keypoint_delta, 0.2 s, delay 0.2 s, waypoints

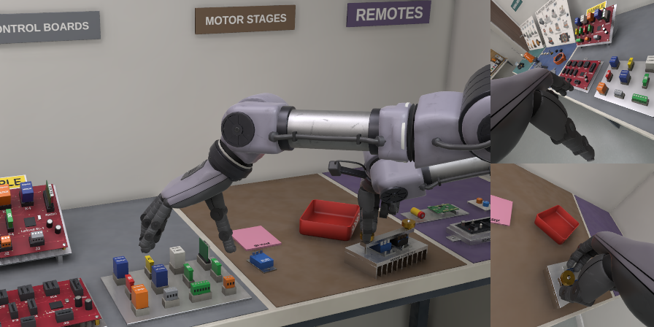R 240 541 1234, -1 100 -1, 19 1 98, 36, tips 15 21 124, 23 72 125, 5 72 125, -11 40 66, -27 38 59. L -73 448 969, 0 100 0, 99 0 -17, 96, tips 15 12 123, 26 -105 124, 5 -106 125, -16 -106 122, -40 -102 103. Base. Camera 1483, 1 32 95, 100 -2 0

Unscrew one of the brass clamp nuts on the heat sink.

R499499499466501534538500470t500502500i500500500m500498500r500500499l500500500 L499500500501500501501500501 B501500499
